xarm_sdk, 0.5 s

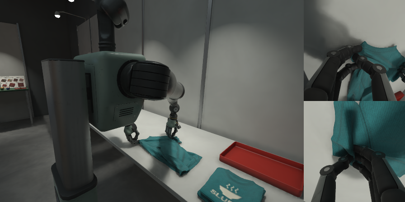R 599 109 20, 1 9 -100, -98 21 1, 1, tips 0 -12 145, 23 3 146, 0 7 147, -23 1 146. L 333 221 28, 34 0 -94, 94 -1 34, 0, tips 0 3 143, 23 7 141, 0 -13 150, -23 8 142. Base. Camera -220 -568 533, 65 72 -22, 74 -67 1
right.set_servo_cartesian([598.6, 109.1, 20.5, 179.4, 4.9, -102.1])
right.set_gripper_position(7)
right.move_thumb(0.0, -11.7, 145.4)
right.move_index(23.0, 3.4, 146.3)
right.move_middle(0.0, 7.1, 147.3)
right.move_ring(-23.0, 0.7, 146.5)
left.set_servo_cartesian([333.3, 220.9, 27.6, 160.3, 0.0, 89.6])
left.set_gripper_position(0)
left.move_thumb(0.0, 3.4, 142.8)
left.move_index(23.0, 7.2, 141.2)
left.move_middle(0.0, -12.6, 149.8)
left.move_ring(-23.0, 7.6, 141.5)
base.move(0.0, 0.0, 0.0)

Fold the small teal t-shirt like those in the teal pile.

right.set_servo_cartesian([599.3, 109.1, 17.3, 179.4, 5.1, -102.0])
right.set_gripper_position(0)
right.move_thumb(0.0, 11.9, 132.6)
right.move_index(23.0, -6.5, 141.0)
right.move_middle(0.0, -6.4, 140.7)
right.move_ring(-23.0, -10.6, 140.3)
left.set_servo_cartesian([333.3, 221.2, 27.5, 160.3, -0.1, 89.6])
left.set_gripper_position(1)
left.move_thumb(0.0, -14.2, 132.0)
left.move_index(23.0, 7.8, 140.9)
left.move_middle(0.0, 10.1, 140.1)
left.move_ring(-23.0, 9.3, 140.5)
base.move(0.2, 0.0, 0.0)
